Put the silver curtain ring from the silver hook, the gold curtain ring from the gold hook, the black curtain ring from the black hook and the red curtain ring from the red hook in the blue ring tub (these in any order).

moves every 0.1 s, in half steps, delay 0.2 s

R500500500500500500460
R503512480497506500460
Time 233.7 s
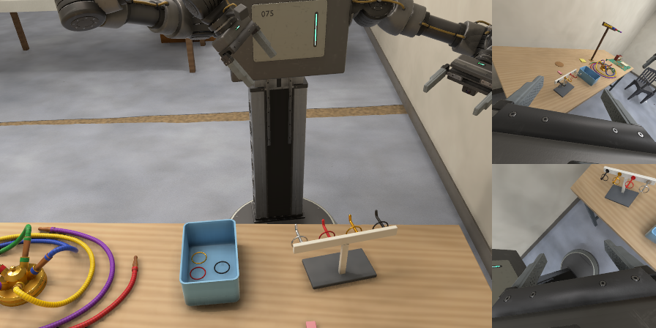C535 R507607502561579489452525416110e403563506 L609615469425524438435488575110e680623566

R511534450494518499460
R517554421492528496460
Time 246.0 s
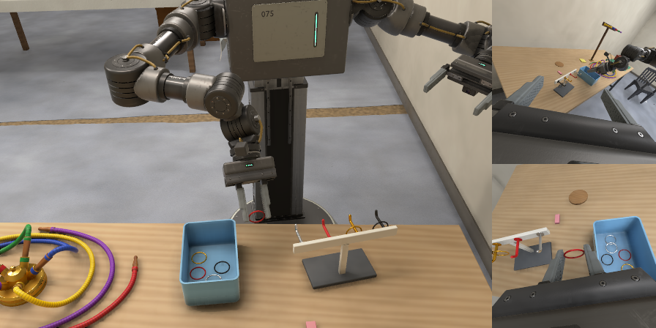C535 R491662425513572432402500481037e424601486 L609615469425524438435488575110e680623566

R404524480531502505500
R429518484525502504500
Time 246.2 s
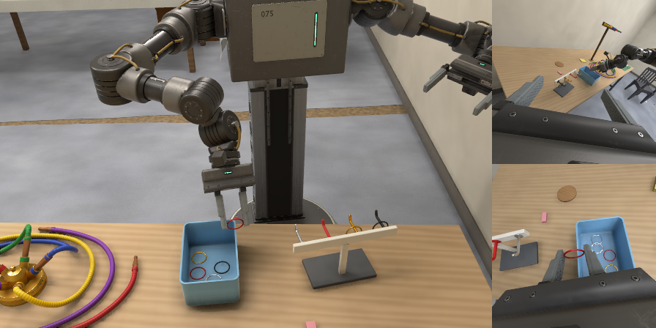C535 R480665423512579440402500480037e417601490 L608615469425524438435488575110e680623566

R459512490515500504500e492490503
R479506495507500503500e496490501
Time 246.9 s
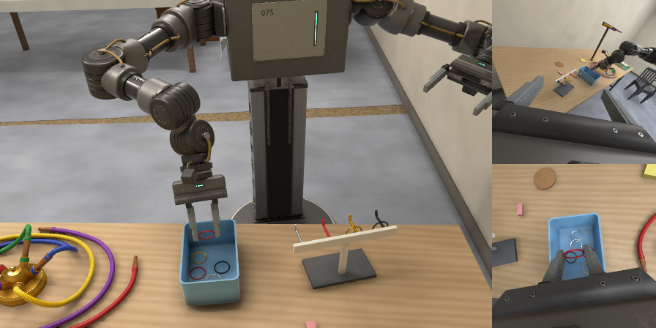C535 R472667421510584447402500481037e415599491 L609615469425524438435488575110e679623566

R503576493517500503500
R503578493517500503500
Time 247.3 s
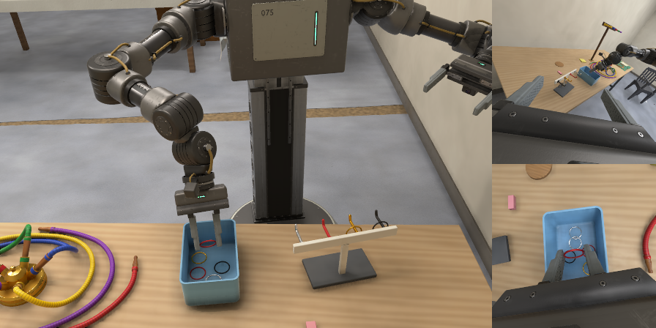C535 R473680420508590456402500481037e421604488 L609615469425524438435488575110e679623566

R500546500
R500538500501500502517
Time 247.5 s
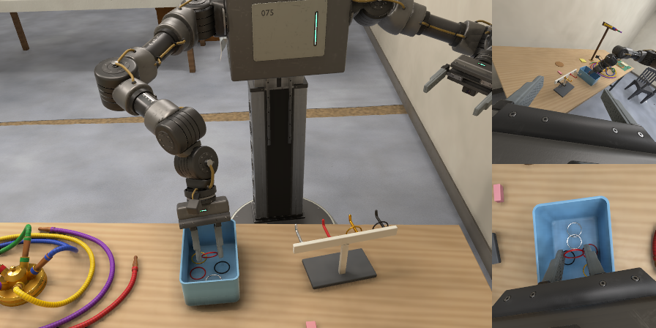C535 R473684419508591459402500481037e424607487 L609615469425524438435488575110e679623566

R498524501500500500500
hold
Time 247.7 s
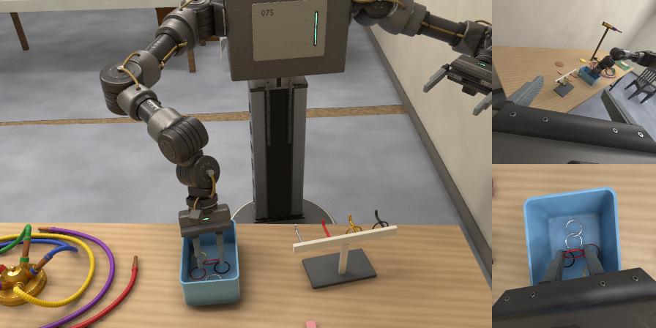C535 R473689419507592460402500481037e425609487 L609615469425524438435488575110e679623566

hold
hold
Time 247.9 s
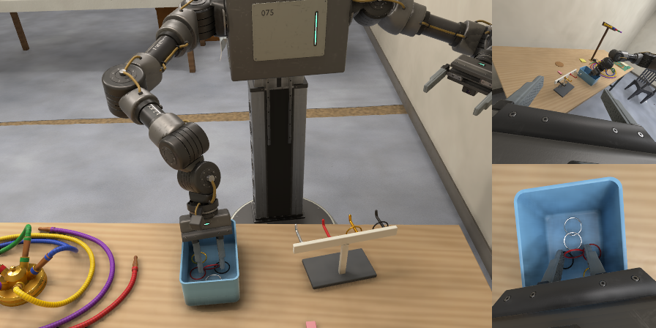C535 R473691419507592460402500481053e425610487 L609615469425524438435488575110e679623566

hold
R501466502494500499500
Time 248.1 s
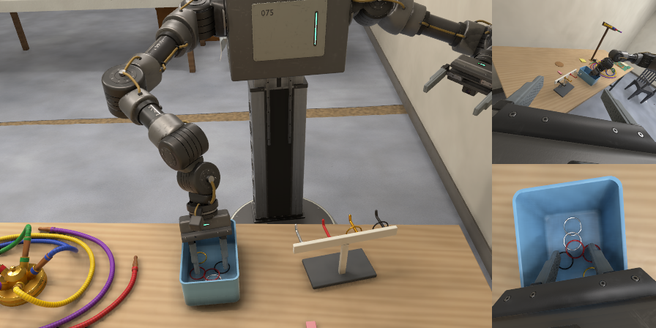C535 R473691419507591460402500481054e425610487 L609615469425524438435488575110e679623566

R500432503489500498500
R499400506485500496500
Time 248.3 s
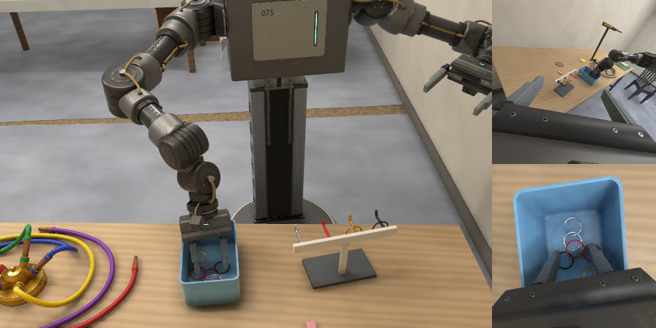C535 R473689419507591460402500481054e424609487 L609615469425524438435488575110e679623566

R503392508482500496500
R526396508478500494500
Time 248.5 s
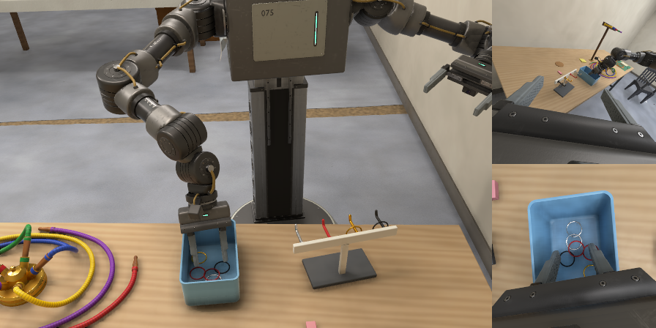C535 R473677420509588454402500481054e420605489 L609615469425524439435488575110e679623566

R554412510476500495500e498466497
R583432512474500494500e525476487
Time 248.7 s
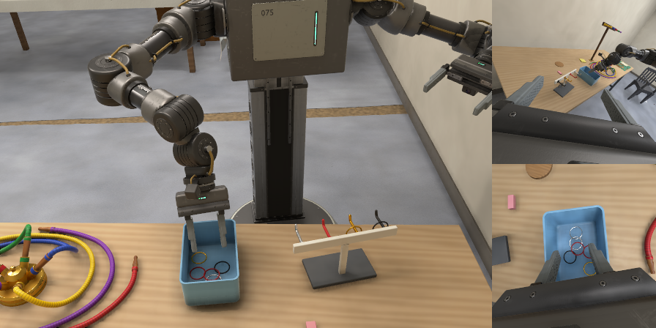C535 R474669421510585448402500481054e417601490 L609615469425524438435488575110e679623566

R600446512472500495500e544484476
R608460513475500496500e562494470
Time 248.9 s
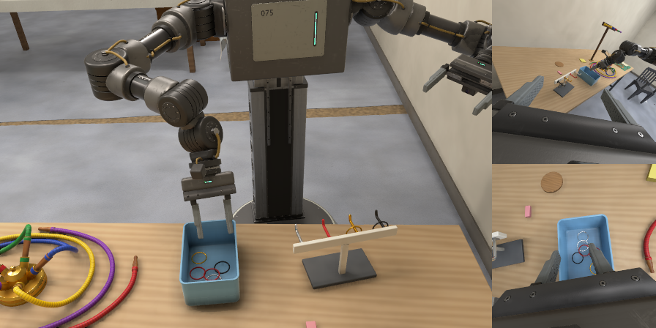C535 R484661422512579439402500481054e419598489 L609615469425524438435488575110e679623566

R612470515478500496500e579494465
R612480515485500496500
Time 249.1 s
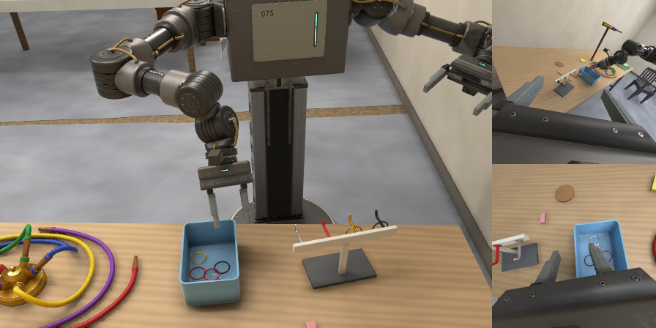C535 R495657423513573433402500481054e424597486 L609615469425524438435488575110e679623566

R612488515490500497500
R613494517494500499500
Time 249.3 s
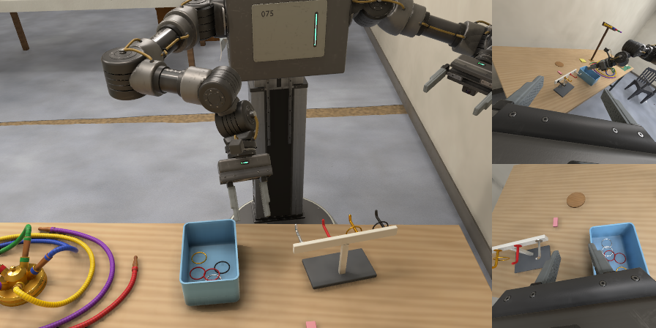C535 R503656424514570430402500481054e433597483 L609615469425524438435488575110e680623566

R614498519494500499500
R613498517494500495500
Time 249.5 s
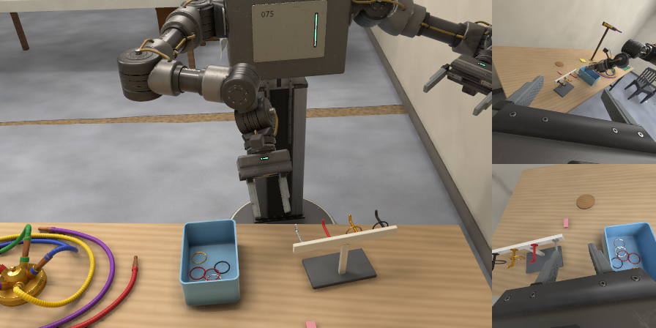C535 R517655426514568428402500481054e443597480 L609615469425524438435488575110e680623566

R613498517493500487500
R613498517493500480500
